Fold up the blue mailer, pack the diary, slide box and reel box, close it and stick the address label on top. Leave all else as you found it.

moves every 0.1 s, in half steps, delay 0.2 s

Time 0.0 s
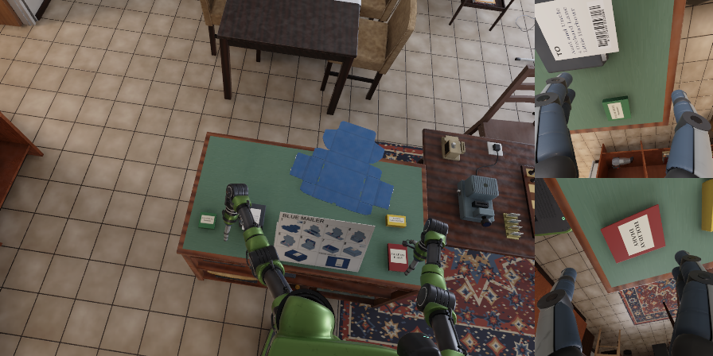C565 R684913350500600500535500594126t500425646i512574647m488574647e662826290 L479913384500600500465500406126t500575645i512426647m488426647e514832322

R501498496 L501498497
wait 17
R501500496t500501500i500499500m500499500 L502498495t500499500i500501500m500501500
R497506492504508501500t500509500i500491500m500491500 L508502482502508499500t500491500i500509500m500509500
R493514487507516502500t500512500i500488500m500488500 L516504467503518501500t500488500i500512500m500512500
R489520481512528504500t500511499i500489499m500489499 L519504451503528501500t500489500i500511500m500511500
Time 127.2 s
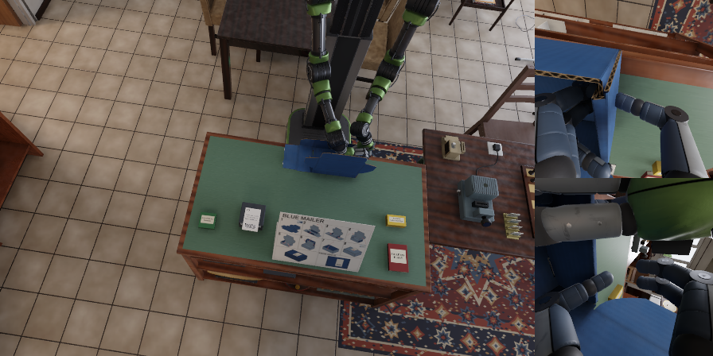C565 R647922478592538487539409515026t500479628i512522631m488522630e578852564 L647942493492598484599507492004t500496625i512476628m488475641e669859577

Rt500495503
hold
Rt500494504
R503504503503500501500t500493504
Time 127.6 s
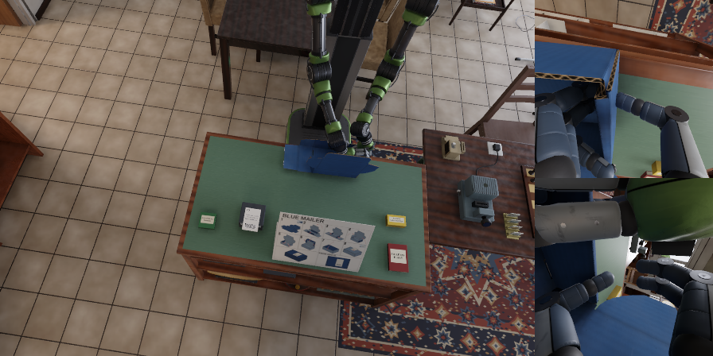C565 R648923477592537487539409516025t500480627i512522631m488522630e579852563 L647942493492598484599507492004t500497626i512476628m488475641e669859577

R503506501506498506500t500493504
R503510501508496510500t500492504
R502512499508496512500
R502514499510496511500t500491505
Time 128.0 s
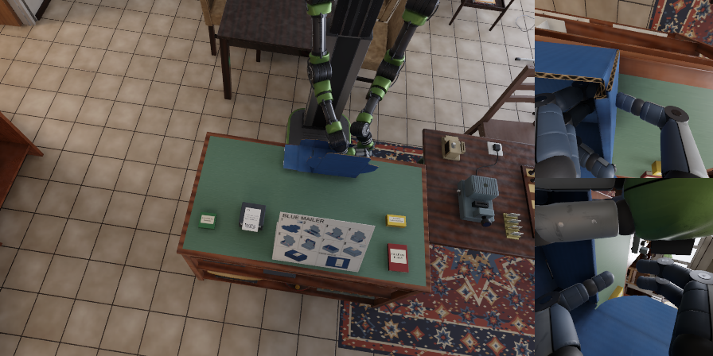C565 R648923477591539488541410514026t500480628i512522631m488522630e579851563 L647942493492598484599507492004t500497626i512476628m488475641e669859576

R502514499511496513500t500490505
R502516499511496513500t500488505
R500516500511496513500t500487506
R501520502510496511500t500485506
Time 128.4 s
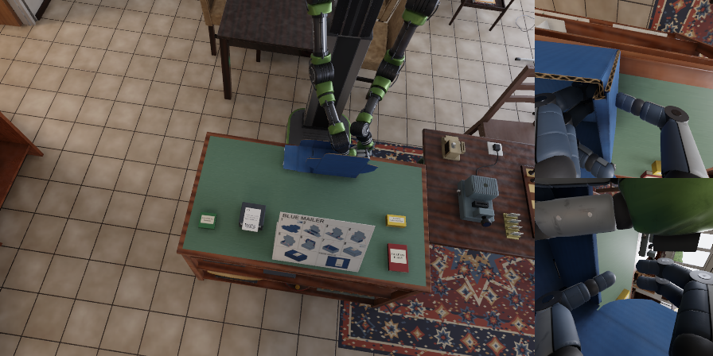C565 R648924477587548493549413509024t500481628i512522631m488522630e582849558 L647943493492598484599507492004t500497626i512477628m488475641e669859576

R501526502508496510500
R501532502506496506500t500483506
R499538504t500481507
R499536504t500478508
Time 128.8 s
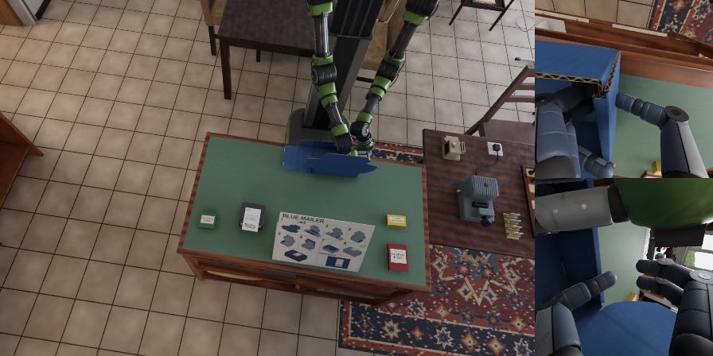C565 R647925476584554496554416506022t500483627i512522631m488522630e583847555 L647943493492598484599506492004t500496626i512476628m488475641e669858576

Rt500474510
Rt500470511
Rt500467512 Lt500488489i500520486
Rt500465512
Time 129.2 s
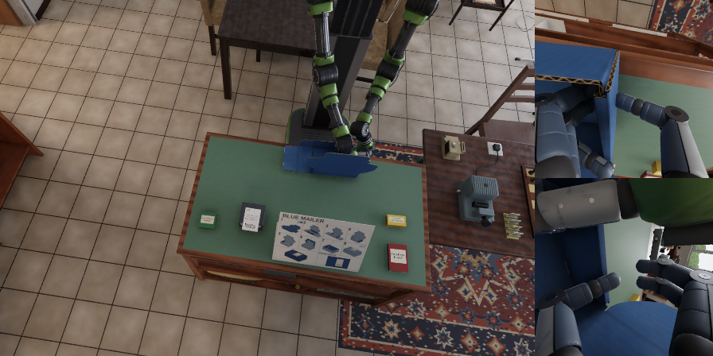C565 R647927476583556497556417506018t500487624i512522631m488522630e584845552 L646943493493598484599506492004t500496625i512476629m488475641e669858576

Rt500464511
Rt500463511
Rt500462510
hold
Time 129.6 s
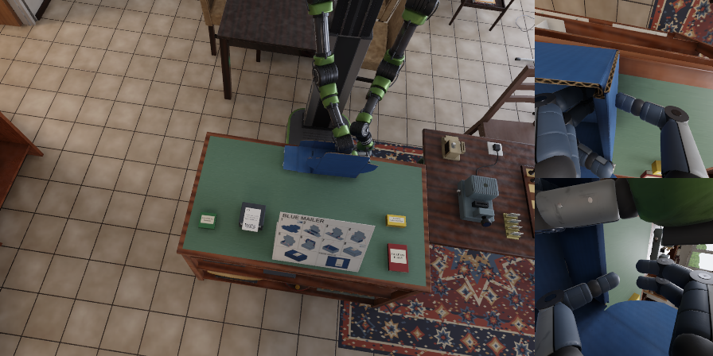C565 R647926476583556497556417506020t500486624i512522631m488522630e584845552 L646943493493598484599506492004t500496625i512476629m488475641e669858576

L501502497500500500500
R503530508
hold
hold
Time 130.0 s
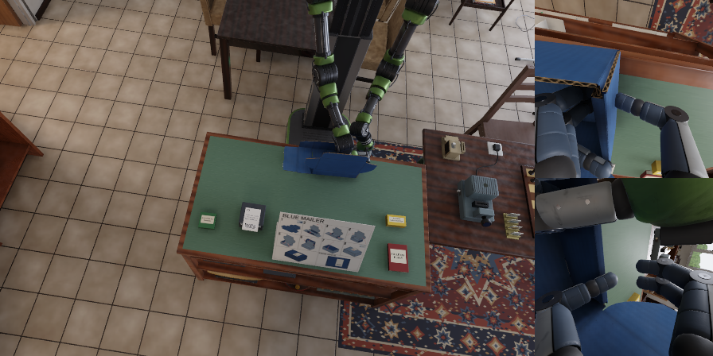C565 R647926476583556497556418506021t500484625i512522631m488522630e584845552 L647943493493598484600506493004t500496625i512476629m488475641e669858575

hold
L501502496500500500500
hold
Lt500489492
hold
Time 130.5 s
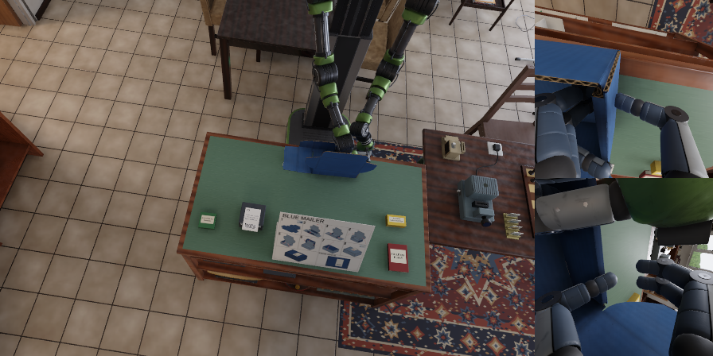C565 R647926476582556496557418506022t500483625i512522631m488522630e585845552 L647943493493598483600506493003t500496624i512476628m488474641e669858575

L501502496
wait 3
R496524508501498497500 Lt500492494i500516492
R491516512 Lt500497498i500506497m500501500
R484510514500498500500 Lt500501500i500499500m500499501
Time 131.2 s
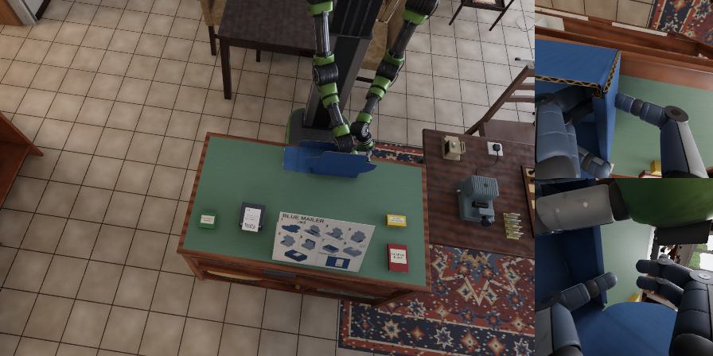C565 R647926476582556496557418506022t500483625i512522631m488522630e585845552 L647943493493598483600506493003t500496625i512476628m488474641e669858575

R476506515 Lt500502500i500499500m500498504
R463504515 Lt500504500i500498500m500499505
R454500514 Lm500499504
R453496512t500481504 Lm500500501
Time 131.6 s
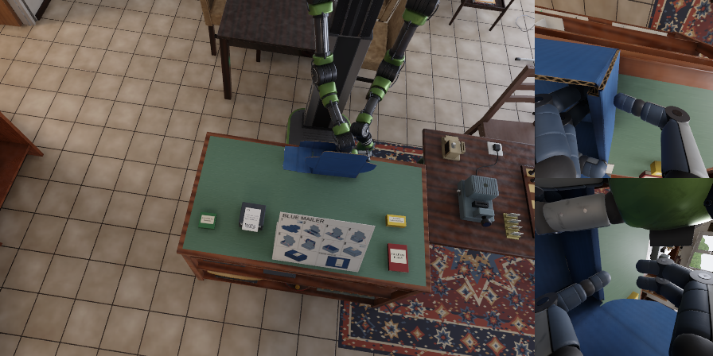C565 R645924477582558496558419507034t500471630i512522631m488522630e582848557 L647944492493598483600506493009t500498625i512473629m488472644e669858575

R462480505t500515497 Lm500502496
R473484508t500522495 Lt500510503i500501501m500498494
Rt500519495 Lt500520504i500502501m500495493
Rt500510497 Lt500519504i500504501m500494492
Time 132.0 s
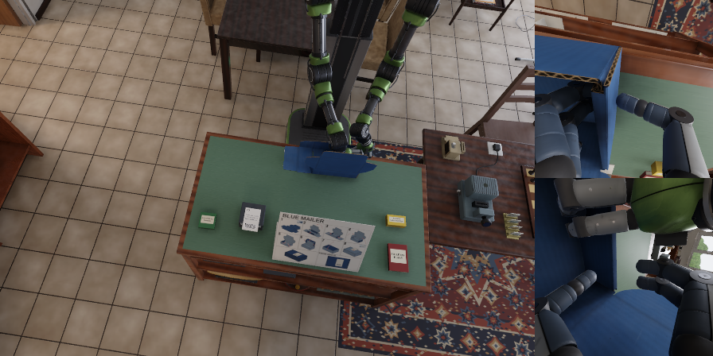C565 R638923478582557497557418506039t500466632i512522631m488522630e579851561 L647944492493598483600506493012t500502625i512472629m488473642e669859576

Rt500504499 Li500505501m500497492
L500502500m500501493
Lt500502500i500504500m500504496
Li500503500m500506498
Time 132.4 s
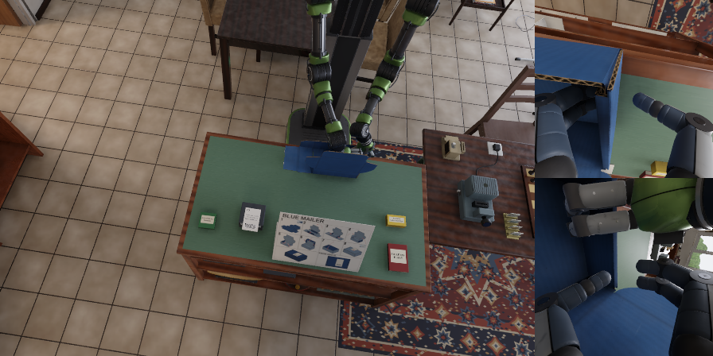C565 R637922478582557497557418507029t500476629i512522631m488522630e578851561 L647944492493598483600506493031t500520629i512477631m488469632e669858576

Lm500506499
R500498506 L502498506500502500500i500502500m500507500
R498496507 L502498506500504500500m500506500
hold
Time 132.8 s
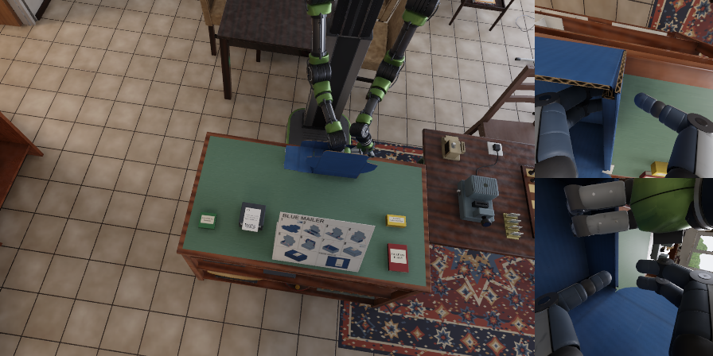C565 R637922478582557497557418507029t500476629i512522631m488522630e578851561 L647944492493598483600506493027t500521629i512479631m488475630e669858576

R499498504
Li500499500
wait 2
R477504506497500503500t500492500i500508500m500508500 L494496496502502506500t500496500i500505500m500505500
R451508511494500506500t500484509i500516509m500516509 L489494487502504512500
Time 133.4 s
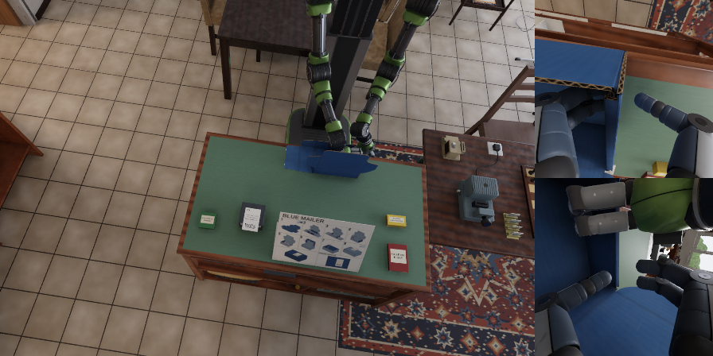C565 R637922479582557497557418506029t500476629i512522631m488522630e578851562 L647944492493598484599506491025t500521629i512479631m488480631e669859576

R420510520486502515500t500482515i500520516m500521516 L488498479502506518500t500496501i500505500m500505500
R398508524480506522500t500487513i500515513 L489504474502506518500t500496501i500505500m500505500
R391504528473508526500t500492507i500508507m500508507 L490508472502506518500t500495500i500505500m500505500
R397496528470510530500t500495503i500503502 L491508474502504516500t500495500i500505500m500505500
